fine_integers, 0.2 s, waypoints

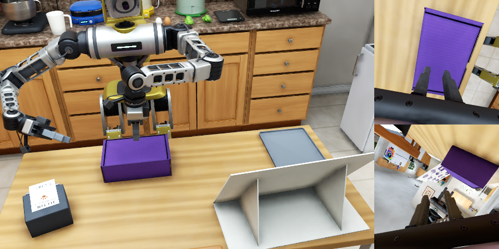R 439 -229 147, 48 87 -15, -67 25 -70, 30. L 464 14 156, -1 -7 -100, -100 1 1, 26. Base. Camera 1408 75 840, -81 10 -57, 13 99 -3
43913,-22942,14665,-13755,10376,2104,3038,46440,1357,15557,21720,-21909,731,2614,0,0,0

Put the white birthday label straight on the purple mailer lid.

44695,-23727,14562,-12925,11459,3373,3038,46436,1356,15457,21744,-21925,772,2614,-19,3,0
